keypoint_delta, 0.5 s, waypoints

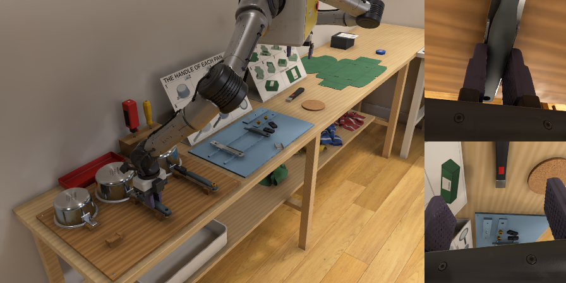R 399 683 1952, -6 99 -12, 91 0 -42, 94. L -225 819 1028, 1 100 0, 66 0 75, 20. Base. Camera 865, -2 51 86, 100 4 0

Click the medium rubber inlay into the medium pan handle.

R500500500 L500502500510501512490501489 B500500500
